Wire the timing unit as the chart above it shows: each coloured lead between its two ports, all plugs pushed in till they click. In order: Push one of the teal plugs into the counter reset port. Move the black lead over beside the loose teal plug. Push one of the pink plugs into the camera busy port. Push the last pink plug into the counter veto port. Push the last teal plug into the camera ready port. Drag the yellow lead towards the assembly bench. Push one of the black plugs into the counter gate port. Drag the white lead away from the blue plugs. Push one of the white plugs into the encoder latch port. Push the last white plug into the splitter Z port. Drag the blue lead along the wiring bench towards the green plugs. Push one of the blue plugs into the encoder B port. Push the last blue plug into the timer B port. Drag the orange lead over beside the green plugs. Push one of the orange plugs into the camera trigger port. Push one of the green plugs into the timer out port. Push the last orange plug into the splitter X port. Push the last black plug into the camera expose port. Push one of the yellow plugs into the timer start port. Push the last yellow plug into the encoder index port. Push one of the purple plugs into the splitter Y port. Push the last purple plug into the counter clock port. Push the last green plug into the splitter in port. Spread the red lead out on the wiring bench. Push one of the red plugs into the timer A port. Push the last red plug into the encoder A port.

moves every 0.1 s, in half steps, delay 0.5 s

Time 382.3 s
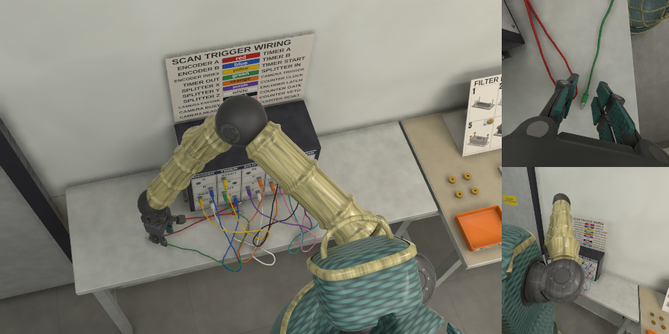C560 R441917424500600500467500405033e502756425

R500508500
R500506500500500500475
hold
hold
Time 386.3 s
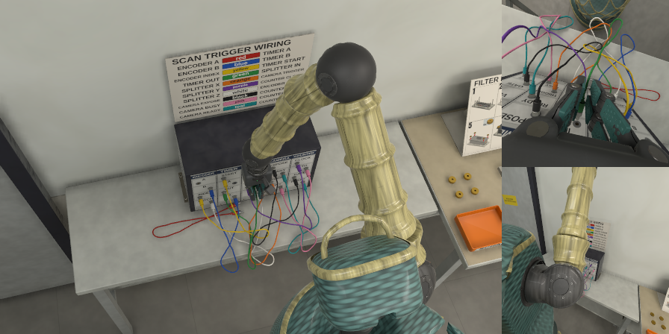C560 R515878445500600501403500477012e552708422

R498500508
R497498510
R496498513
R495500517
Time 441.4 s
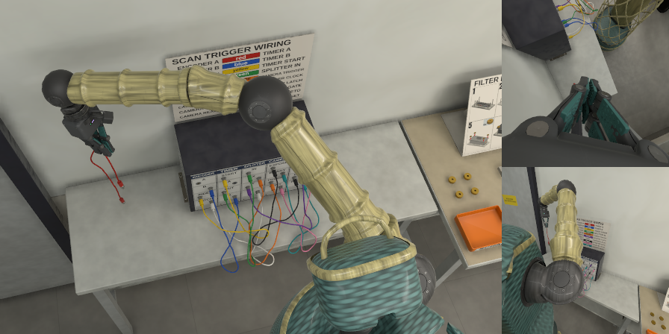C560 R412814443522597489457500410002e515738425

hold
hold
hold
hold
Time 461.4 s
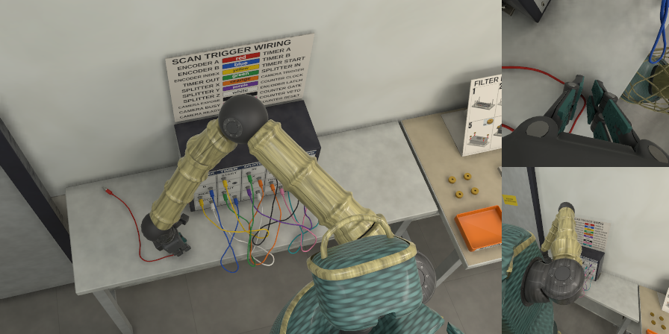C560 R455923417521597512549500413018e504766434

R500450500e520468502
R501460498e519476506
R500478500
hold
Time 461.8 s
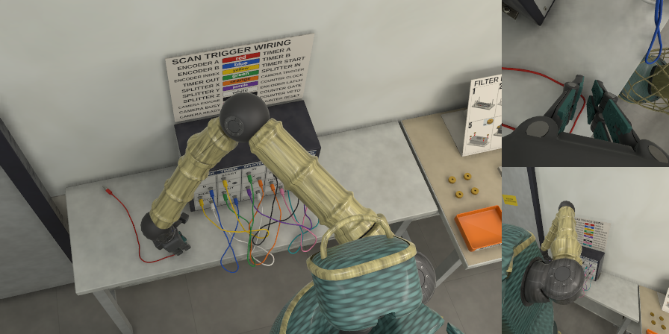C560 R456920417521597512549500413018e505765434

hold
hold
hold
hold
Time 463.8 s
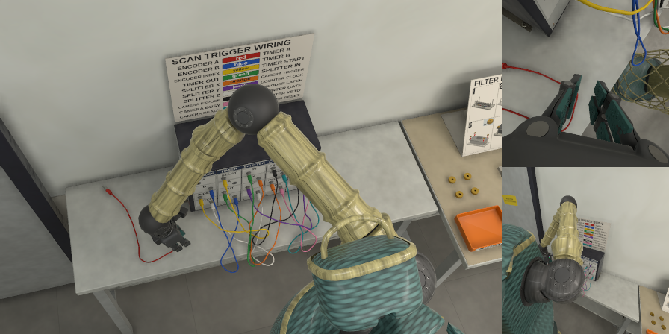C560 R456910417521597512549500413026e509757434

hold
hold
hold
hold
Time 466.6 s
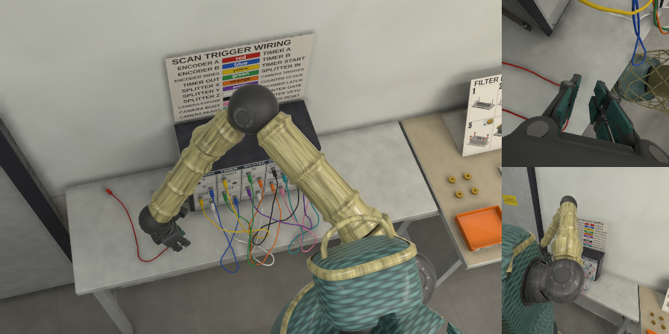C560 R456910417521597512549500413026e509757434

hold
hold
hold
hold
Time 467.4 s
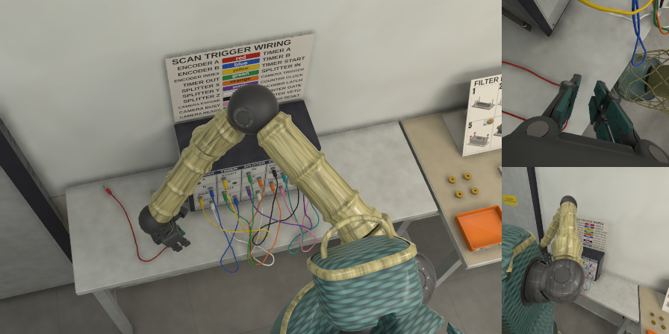C560 R456910417521597512549500413026e509757434

hold
hold
hold
hold
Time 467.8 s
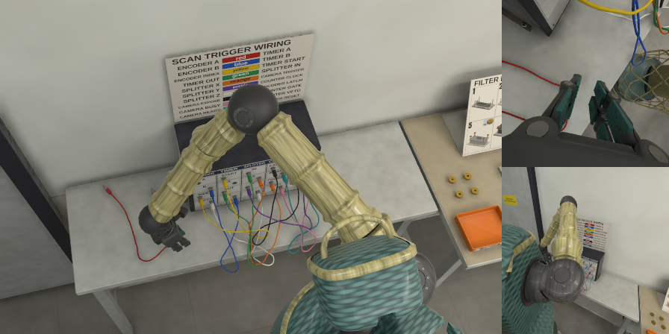C560 R456910417521597512549500413026e509757434

hold
hold
hold
hold
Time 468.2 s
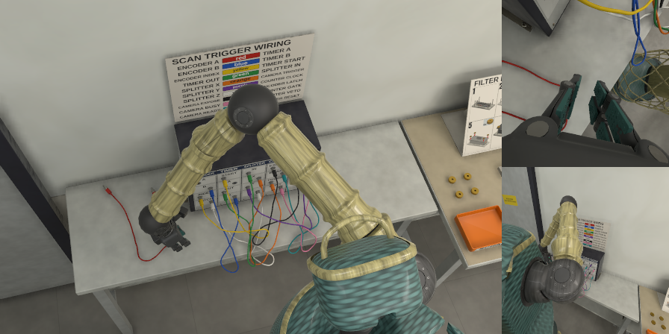C560 R456910417521597512549500413026e509757434

hold
hold
hold
hold
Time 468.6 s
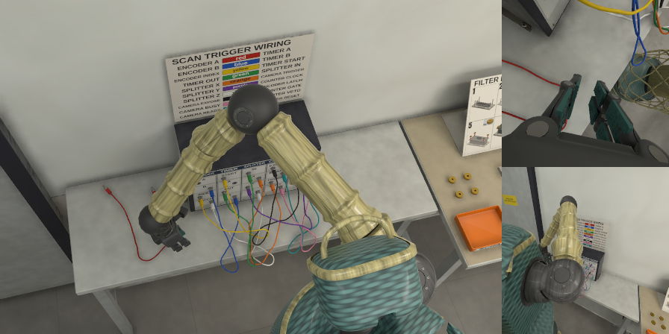C560 R456910417521597512549500413026e509757434

hold
hold
hold
hold
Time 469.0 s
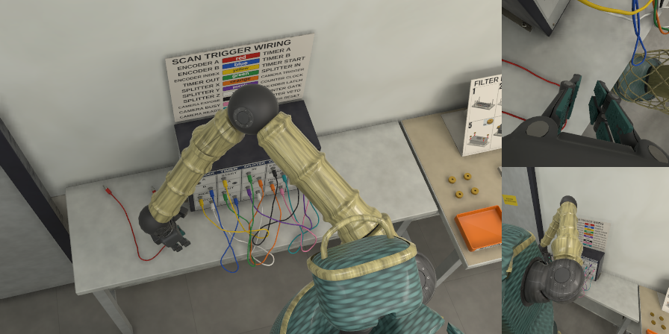C560 R456910417521597512549500413026e509757434

hold
hold
hold
hold
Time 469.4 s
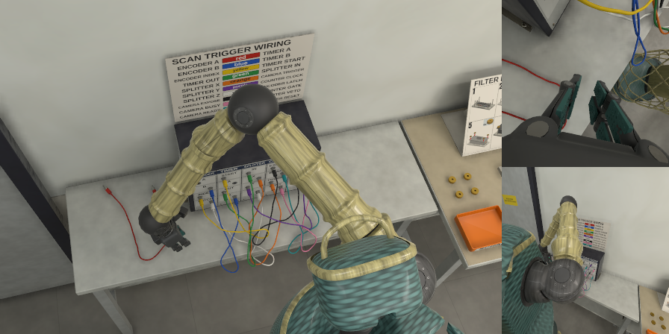C560 R456910417521597512549500413026e509757434

hold
hold
hold
hold
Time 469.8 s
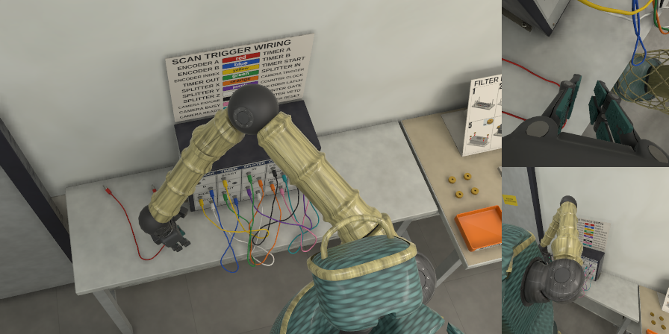C560 R456910417521597512549500413026e509757434

hold
hold
hold
hold
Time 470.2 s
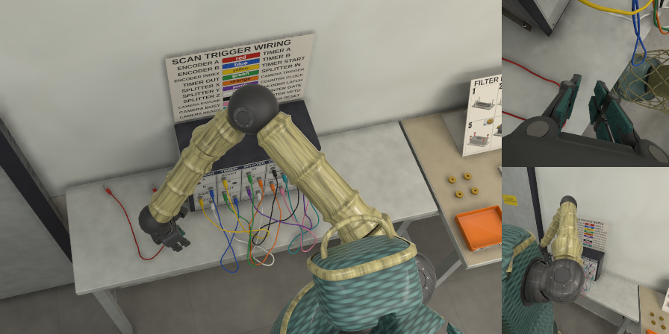C560 R456910417521597512549500413026e509757434

hold
hold
hold
hold
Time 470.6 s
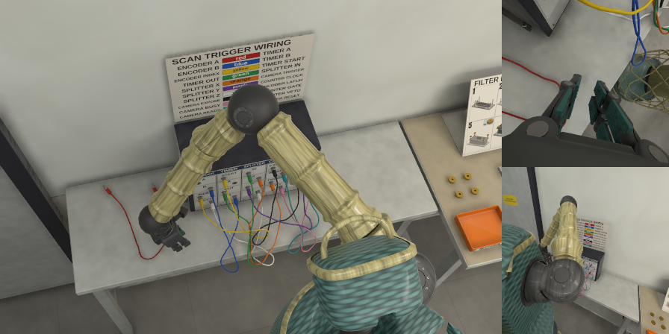C560 R456910417521597512549500413026e509757434

hold
hold
hold
hold
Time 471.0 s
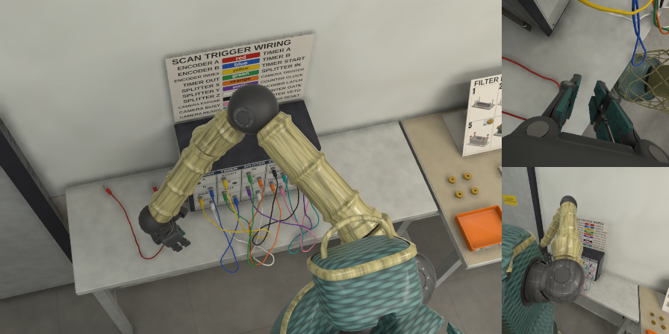C560 R456910417521597512549500413026e509757434

hold
hold
hold
R499476502
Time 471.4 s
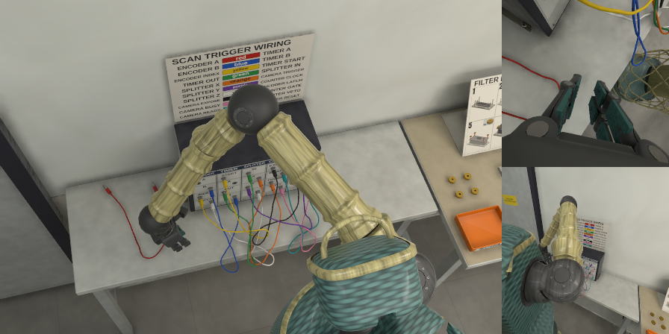C560 R455910417521597512549500413026e509757434

R497448503
R495418509e539450503
R492398519500504500508e553442510
R486388531499526504500e562442515
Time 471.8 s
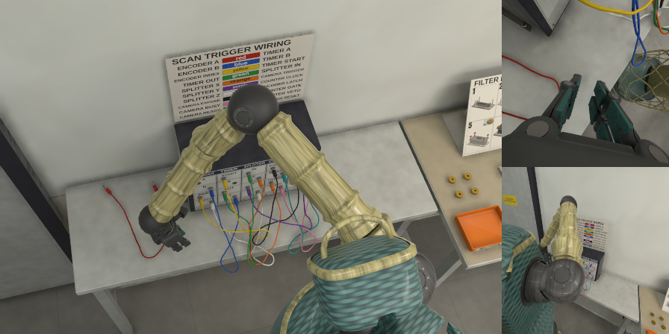C560 R456910417521597512549500413026e509757434

R481390540498548508500e566448516
R480406546497562510500e560458516
R477426549496570511500
R476452551498574512500
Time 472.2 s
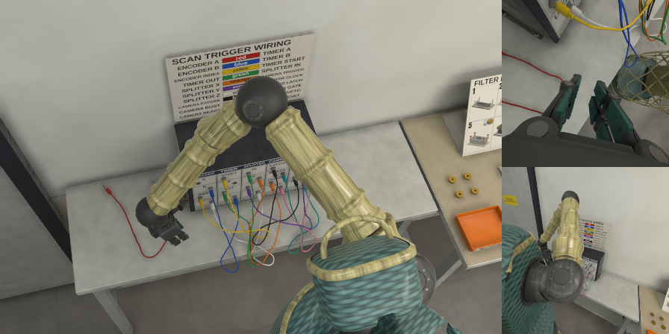C560 R454893419521597512548500412028e517747435

R474476551501574511500
R475502549503572511500e501498498
R475526547505570512500e489506496
R477558549507570511500e467518490
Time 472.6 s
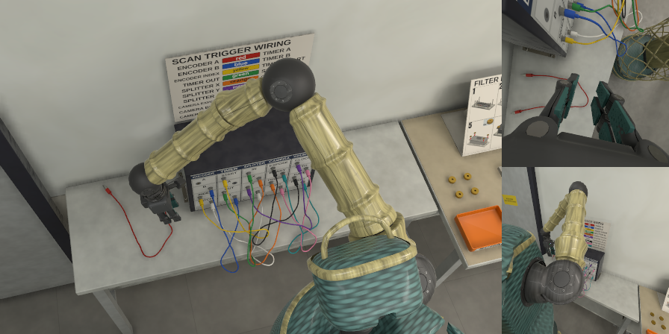C560 R450872429516599501506501400034e530736438

R478586550510568509500e448532486
R478606544510558509500
R483614535508544507500
R488616526505524504500
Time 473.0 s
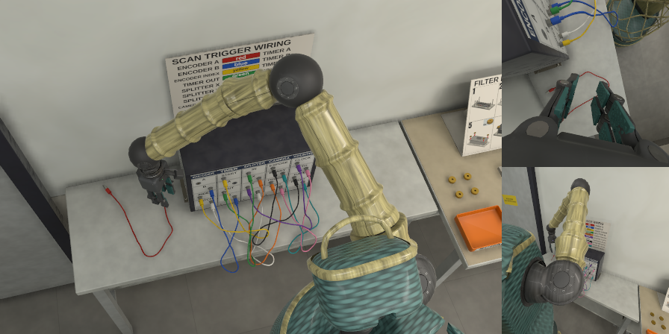C560 R444872440506600497451500413034e531736437

R492610519
R497590510e471566514
R501562504
R500532500
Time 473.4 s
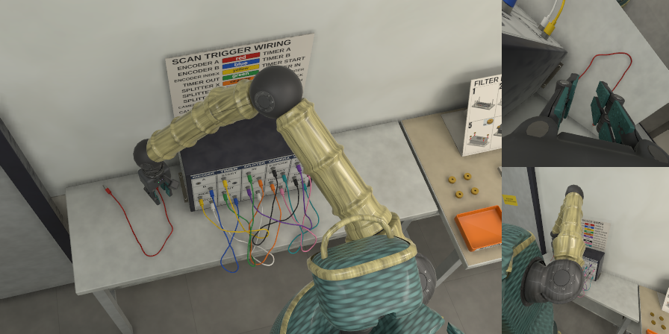C560 R440890449500600500420500439034e521742436

R501512498
hold
R501502498500500500500
hold
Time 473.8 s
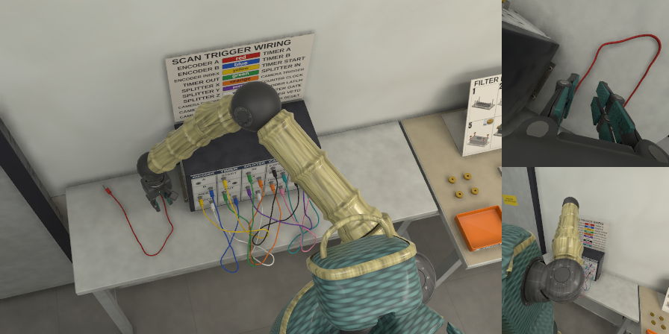C560 R439912453500600501416500445034e511758437

hold
hold
hold
hold
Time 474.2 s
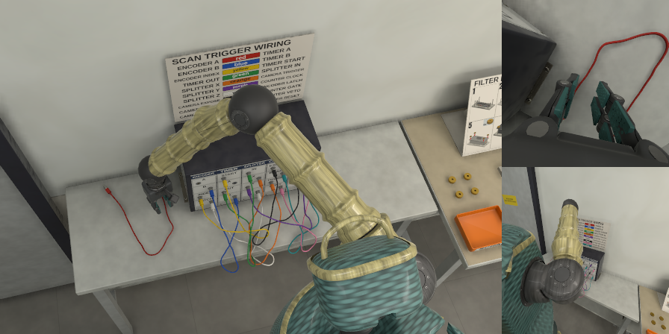C560 R439915453499600502417500445034e510762438

hold
hold
hold
hold
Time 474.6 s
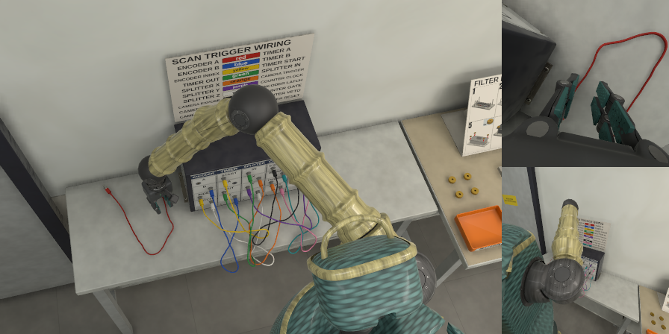C560 R439915453499600502417500445034e510762438

hold
hold
hold
hold
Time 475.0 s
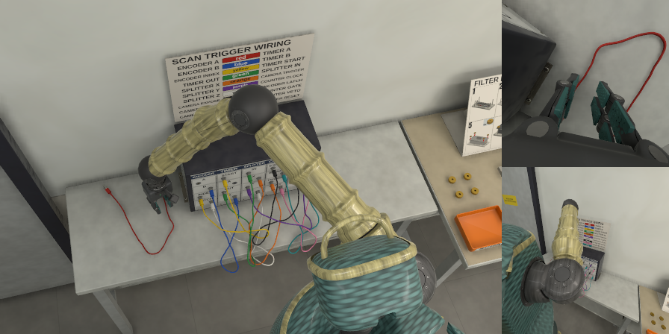C560 R439915453499600502417500445034e510762438

hold
hold
hold
hold
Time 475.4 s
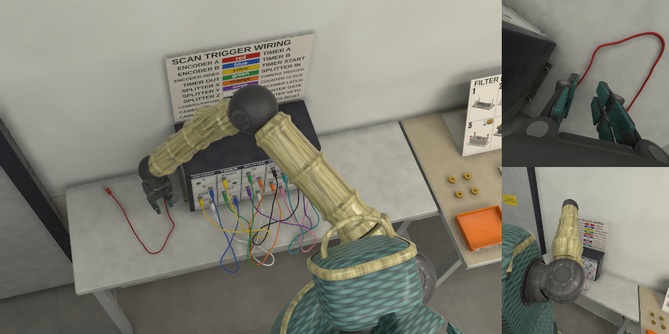C560 R439915453499600502417500445034e510762438

hold
hold
hold
hold
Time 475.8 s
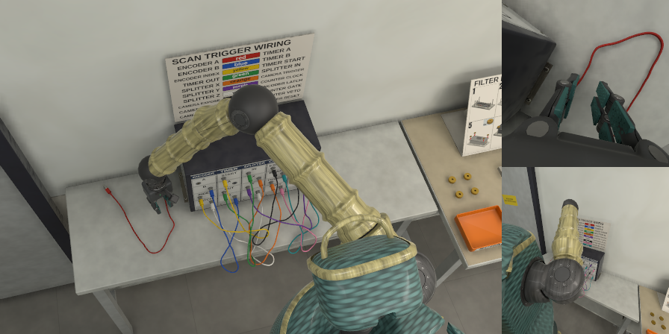C560 R439915453499600502417500445034e510762438

hold
hold
hold
hold
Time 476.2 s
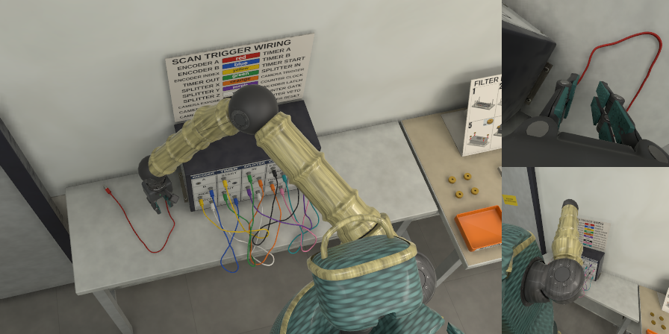C560 R439915453499600502417500445034e510762438

hold
hold
hold
hold
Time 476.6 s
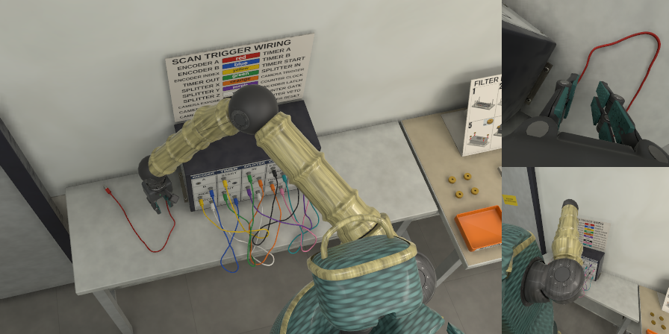C560 R439915453499600502417500445034e510762438

hold
hold
hold
hold
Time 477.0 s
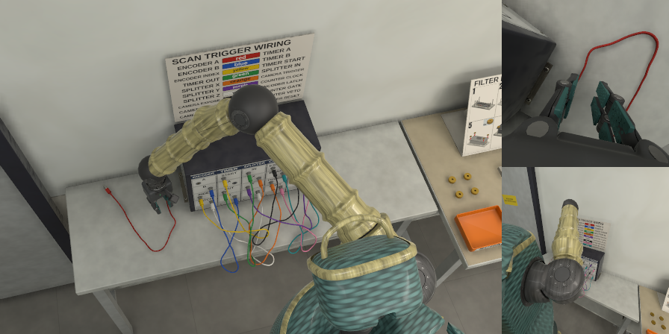C560 R439915453499600502417500445034e510762438

hold
hold
hold
R500474500
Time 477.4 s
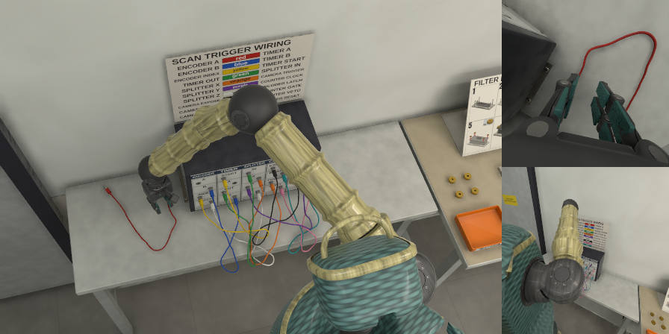C560 R439915453499600502417500445034e510762438

R500446500
R500414500
R501390498e542428492
R500376500e550424492
R499374502e552428489
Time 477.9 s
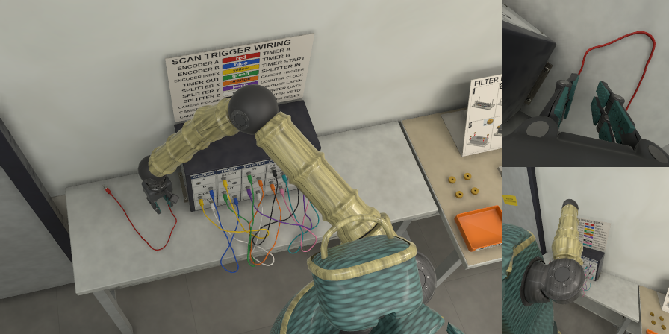C560 R439915453499600502417500445034e510762438

R500376500e552432489
R498386499
R498422499497500497500
R500462500
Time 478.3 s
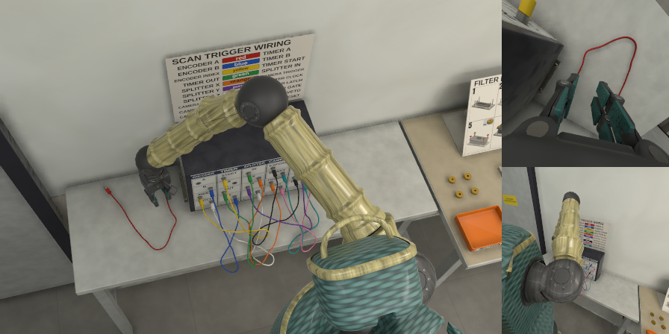C560 R439897453499600502417500445034e516749436

R499490502
R499498502498500499500
hold
hold
